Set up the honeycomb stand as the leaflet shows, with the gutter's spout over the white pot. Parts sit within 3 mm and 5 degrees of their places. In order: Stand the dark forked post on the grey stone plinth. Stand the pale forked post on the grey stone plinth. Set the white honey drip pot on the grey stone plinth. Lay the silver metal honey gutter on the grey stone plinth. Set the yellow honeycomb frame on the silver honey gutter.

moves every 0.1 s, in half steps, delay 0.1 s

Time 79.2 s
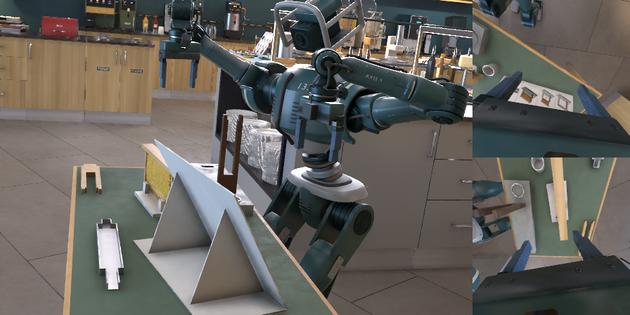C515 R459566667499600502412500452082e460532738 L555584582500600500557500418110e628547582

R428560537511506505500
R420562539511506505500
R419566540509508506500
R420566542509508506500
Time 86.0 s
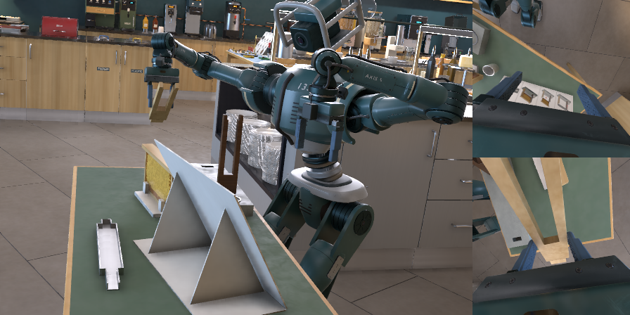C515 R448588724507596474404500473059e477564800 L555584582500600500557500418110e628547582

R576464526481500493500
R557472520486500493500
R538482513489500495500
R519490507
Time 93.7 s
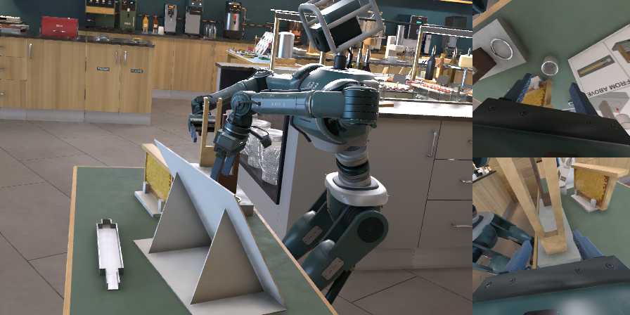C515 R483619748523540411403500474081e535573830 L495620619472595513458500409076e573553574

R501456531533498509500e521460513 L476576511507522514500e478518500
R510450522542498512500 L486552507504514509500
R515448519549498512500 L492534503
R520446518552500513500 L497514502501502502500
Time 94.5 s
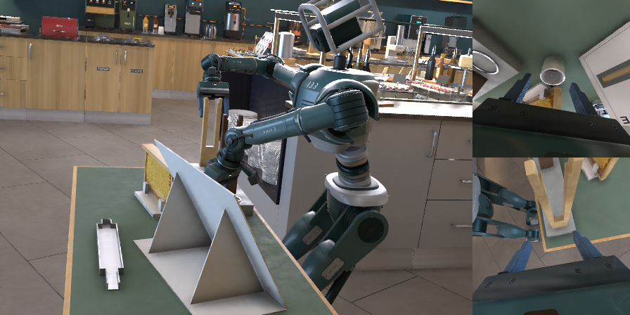C515 R489598759512588453403500475081e540558832 L491635621466591522445500416076e569555574

R526446524552498513500e487452485
R525450522547500512500e488450482
R523454520543500510500
R518466517532500508500
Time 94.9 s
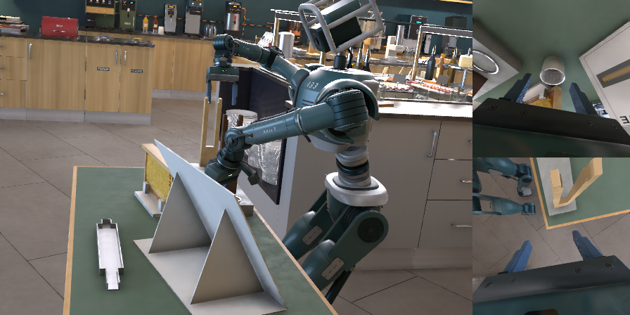C515 R494587764503599487403499475081e537548828 L491635621466591522445500416076e569555574

R511478512521498505500
R506490506511498502500
R501496502504500499500
hold
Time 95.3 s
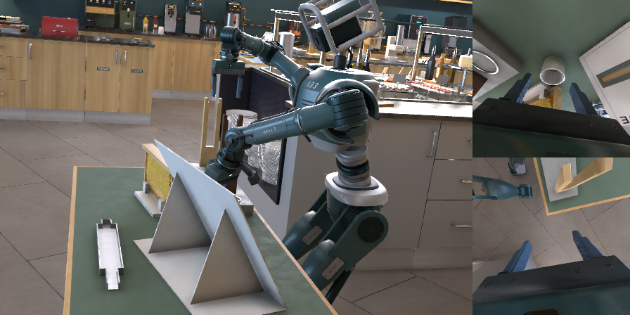C515 R496583766500600501403500474081e536546827 L491635621466591522445500416076e569555574

hold
L498508501
L497518502
L492530503
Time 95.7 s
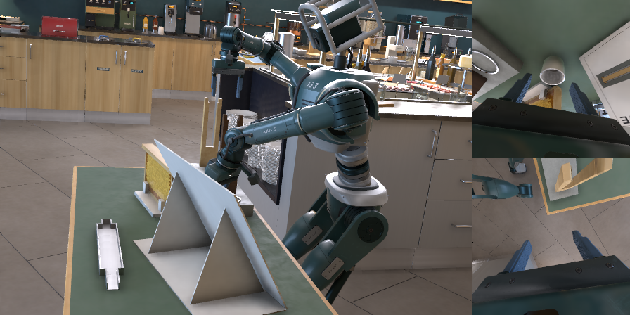C515 R496583766500600500403500475081e536546827 L490636621466591522445500416076e567554574

L491536504e463484513
L491540504e456478517
L491540504e455482519
L493534504e466492514
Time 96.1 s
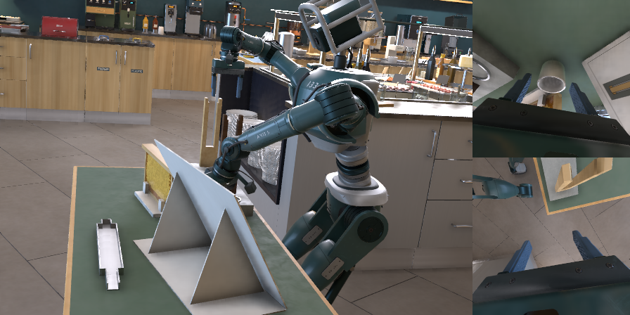C515 R496583766500600500403500475081e536546827 L488643622466591522445500416076e559551577

L494524502e477500508
Le491500504
L500502500
hold
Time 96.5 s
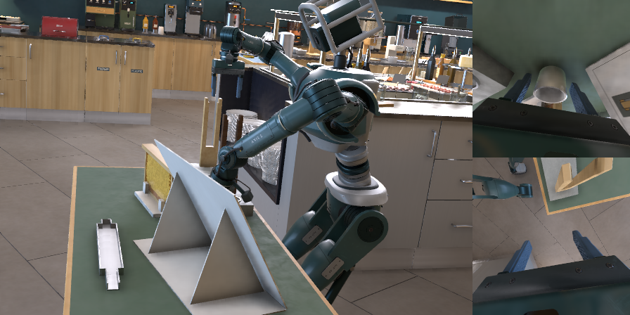C515 R496583766500600500403500475081e536546827 L487648622466591522445500416076e556551579

hold
L500500500500500500460
L500500500500502500460
L500500500500502500460
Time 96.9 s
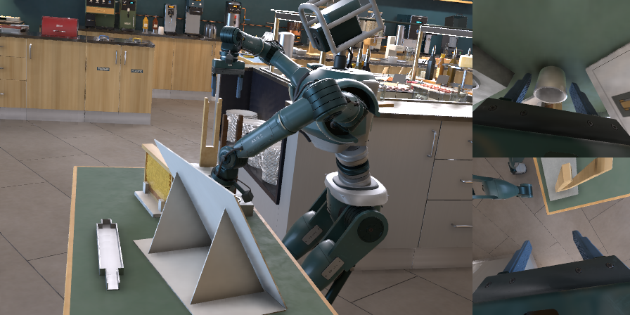C515 R496583766500600500403500475081e536546827 L488647623466591522445500416067e556551579

L500500500500500500460
L500500500500498500460
L500500500500500500490
L500500500500500500490
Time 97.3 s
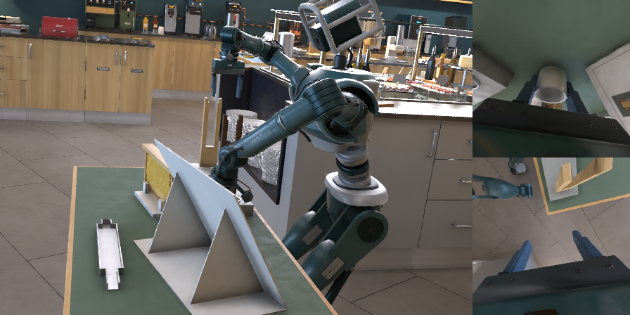C515 R496583766500600500403500475081e536546827 L487647622466591522445500416051e556551579

L500500500500500500490
hold
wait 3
L500494500
L500484500
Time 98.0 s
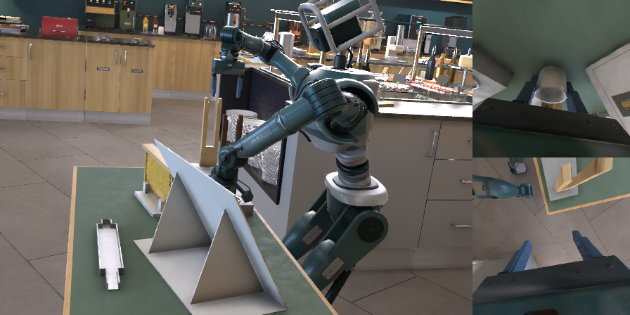C515 R496583766500600500403500475081e536546827 L488647622466591522445500416051e556551579

L499464503500504500500
L502448506500508500500
L507432514500516500500
L514424524500522500500
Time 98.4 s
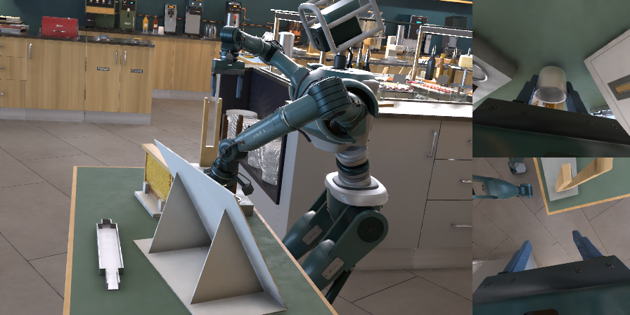C515 R496583766500600500403500475081e536546827 L488639623467591523442500419051e561549577

L524428542500532500500
L532438558502538499500
L541456571502540499500
L545472578500540500500
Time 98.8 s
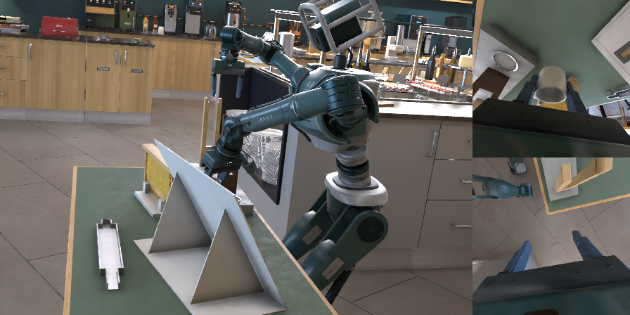C515 R496583766500600500403500475081e536546827 L493625633473591531424500434051e565546577

L548492581500540500500
L548510578502540499500
L541528569503538501500
L534538554503532501500
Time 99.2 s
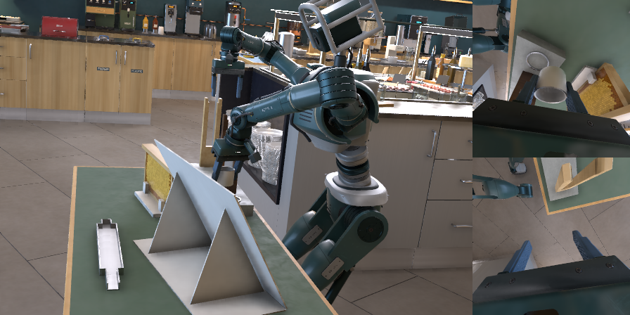C515 R496583766500600500403500475081e536546827 L503625649483592537409500459051e558543580

L522536536500524500500
L512528518500516500500
L504514507500508500500
hold
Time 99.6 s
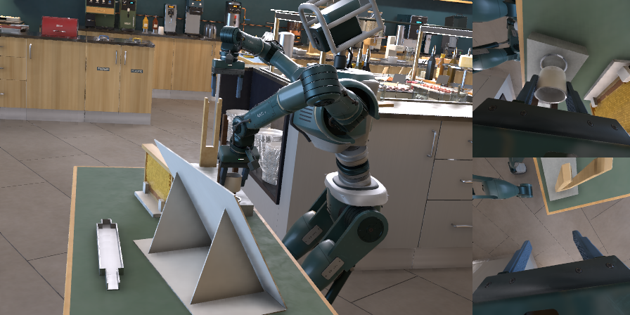C515 R496583766500600500403500475081e536546827 L507632656489591539404500474051e552544582

L500500500
hold
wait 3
L501512497
L499522496498500501500
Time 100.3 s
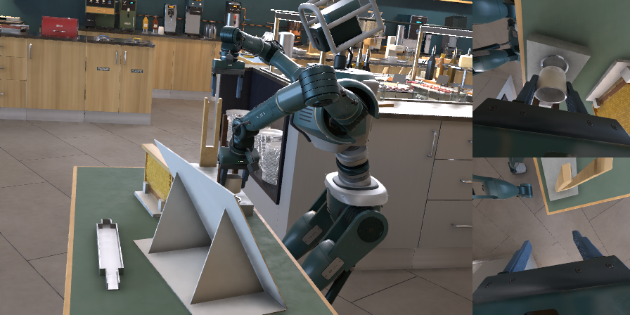C515 R496583766500600500403500475081e536546827 L508633656489592539403500474051e552544583

L499526498
L499520498e483496514
L500516500e485490513
L500512500e488490511
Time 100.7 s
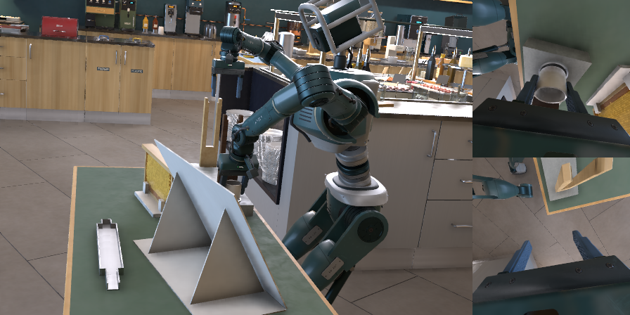C515 R496583766500600500403500475081e536546827 L507637655489592538403499474051e549543585

L500512500
L500510500
L500506500
hold
hold
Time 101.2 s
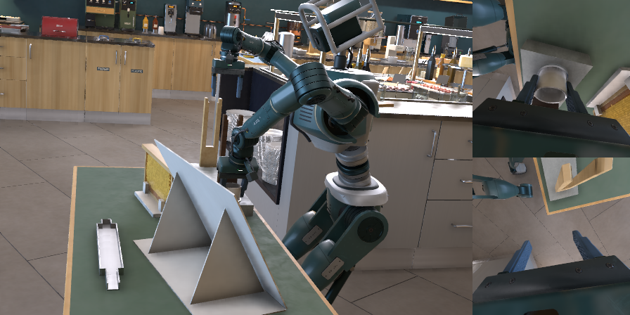C515 R496583766500600500403500475081e536546827 L507639655489592538403499474051e548543585

L500504500499500498525
hold
R500500500
L500500500
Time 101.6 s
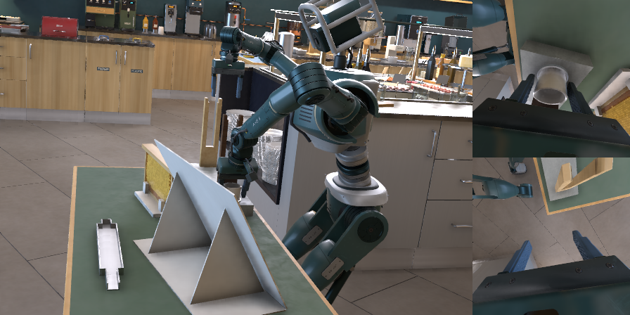C515 R496583766500600500403500475081e536546827 L507639655490592538403500474073e547543586

hold
hold
L501496497
L502486496501500502500
L503472491
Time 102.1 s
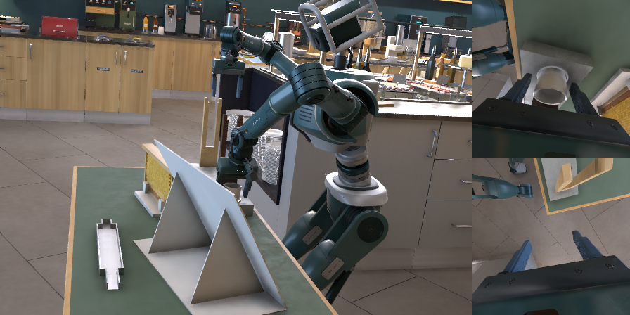C515 R496583766500600500403500475081e536546827 L507639655490592538403500474076e548543585

L503458483
L504442478500504500500
L508426476496510498500
L506410474491520497500
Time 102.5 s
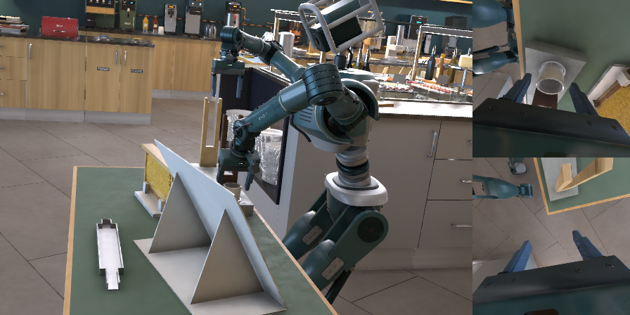C515 R496583766500600500403500475081e536546827 L508629651489592538403499476076e559542580

L505400475486530497500
L503394472483538497500
L501392470480542499500
L500392468478544500500
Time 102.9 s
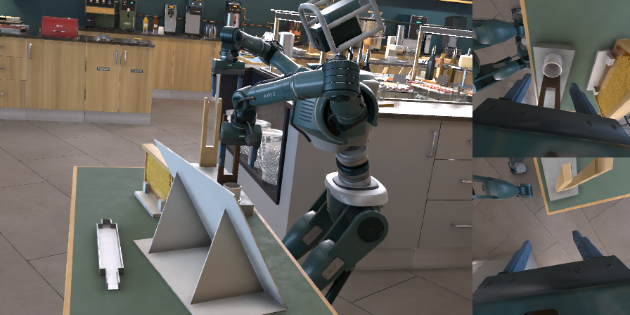C515 R496583766500600500403500475081e536546827 L510608645498595530400499498076e565536581

L496390466477546501500
L495390465478546503500
L495392465479546505500
L495396465480544506500
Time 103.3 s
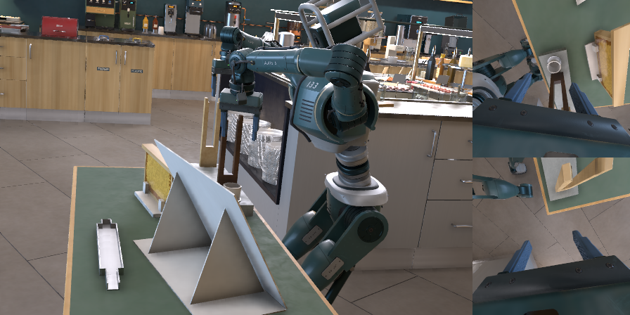C515 R496583766500600500403500475081e536546827 L509585639503599514405499530076e567528585

L495402465483540507500
L495422472486532507500
L497444481489524505500
L498468489492514503500
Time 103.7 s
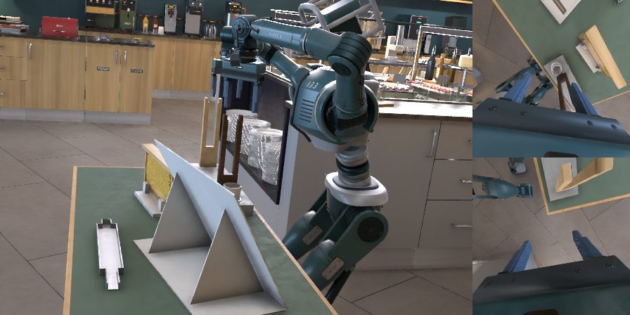C515 R496583766500600500403500475081e536546827 L509567632500600502416499554076e569523588

hold
L499498498
hold
hold
R500496500 L500496500
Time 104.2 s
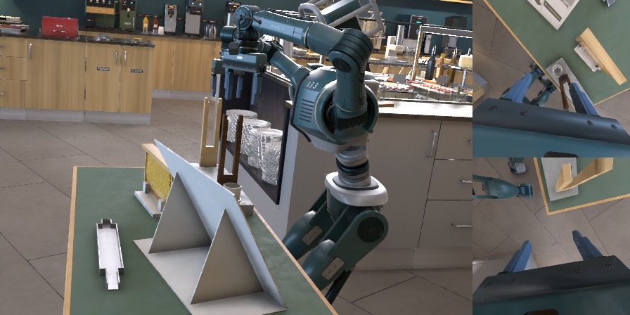C515 R496583766500600500403500475081e536546827 L509564631500600500418500557076e569522588

R500484500e500482500 L500484500e499486498
R500466500e500464500 L500466500e499468498
R500452500e500454500 L500452500e499456498
R500446500e499452498 L500446500e499452503
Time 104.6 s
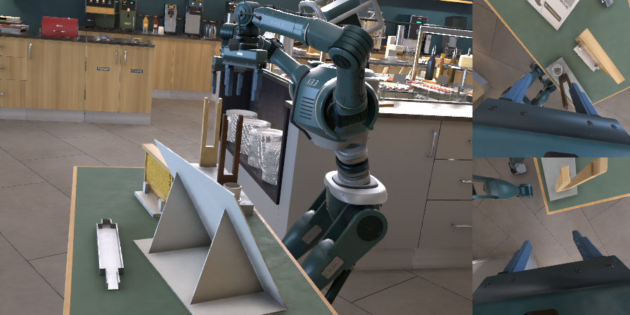C515 R496578766500600500403500475081e536540827 L509559631500600500418500557076e569517588

R500450500e500454500 L500450500e501454502
R500454500e500456500 L500456500e500456500
R500464500e501460502 L500466500e501460497
R500482500e501472502 L500482500e499472496
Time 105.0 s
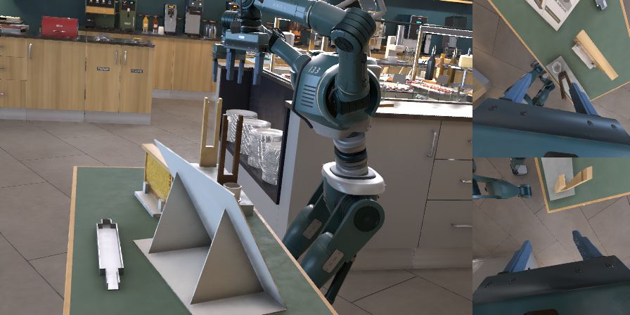C515 R496568766500600500403500475081e536530827 L509549631500600500418500557076e569508588

hold
hold
hold
hold
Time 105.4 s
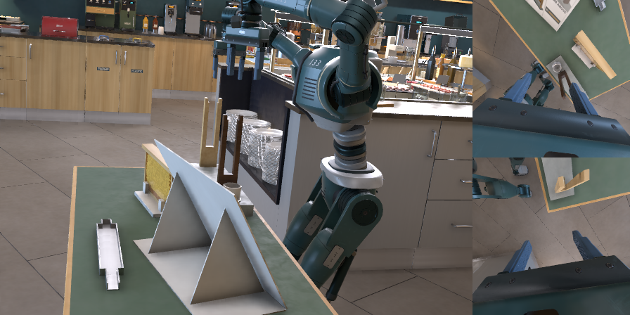C515 R496567766500600500403500475081e536529827 L509548631500600500418500557076e568506588

hold
B501501501
B502504504
B503508507
B504512511
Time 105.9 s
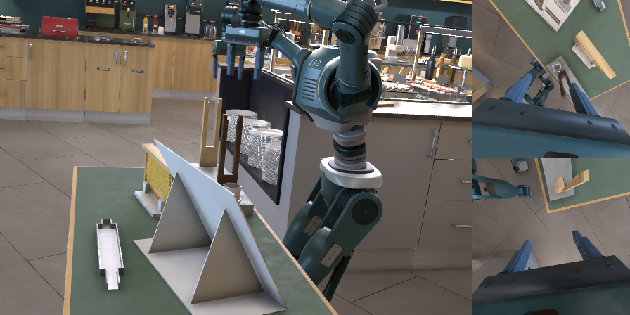C515 R495567764500600500403500474081e535529825 L509547630500600500418500557076e569506586

B505516514
B506520517
B507524520
B508526523
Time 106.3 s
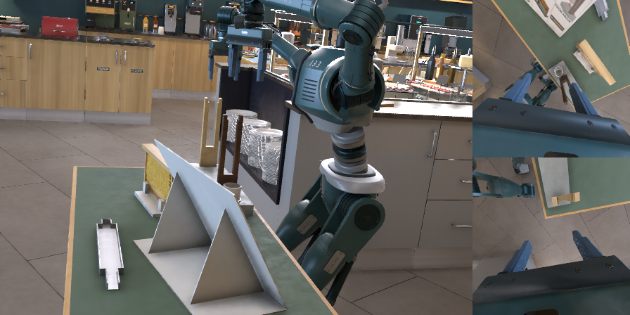C515 R491567753500600500405500470081e527529814 L511547619500600500415500553076e573506577

B509529526
B510532528
B511534530
B512537532
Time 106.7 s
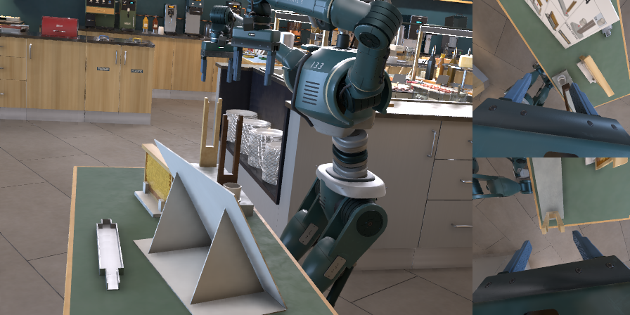C515 R485567732500600500407500463081e516529795 L515547600500600500411500546076e581506563

B512538533
B512540534
B512540535
B512541536
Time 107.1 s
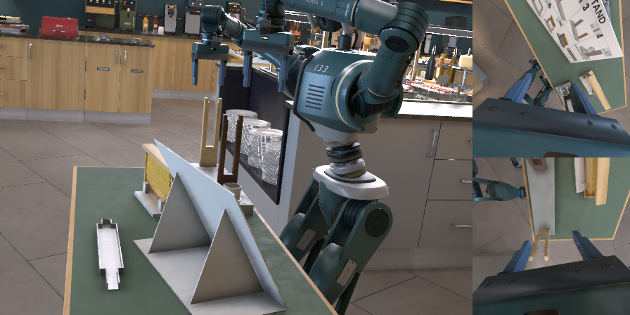C515 R480567705500600500411500454081e505529770 L523548577500600500407500538076e592506545

B512540536
B512540535
B512540534
B512539534
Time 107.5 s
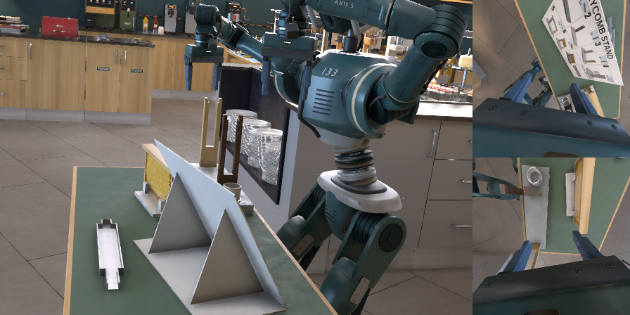C515 R478567676500600500417500445081e496529744 L533547553500600500404500528076e606506529

B512537533
B511535531
B510533529
B509531527
